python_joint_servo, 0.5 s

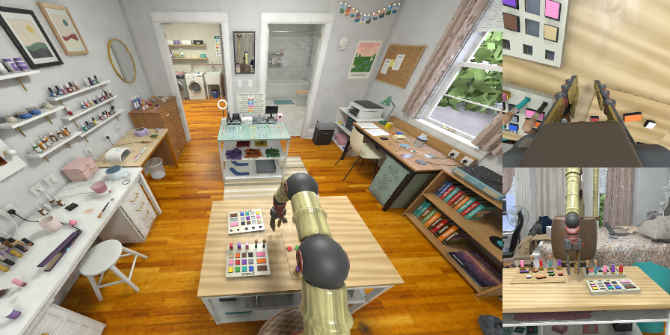R joints 15 47 28 73 1 31 -24, 658 -161 74, 0 1 -100, 16 -99 -1, 34. Torso joints 387. Base. Camera 67 168 1092, 76 -20 -62, -25 -97 0
arm.servo_j([0.256, 0.821, 0.494, 1.277, 0.012, 0.547, -0.425])
arm.gripper.move(0.034)
torso.move(0.387)
base.move(0.000, 0.000, 0.000)

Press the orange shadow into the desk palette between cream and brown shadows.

arm.servo_j([0.421, 0.690, 0.584, 1.450, -0.010, 0.422, -0.777])
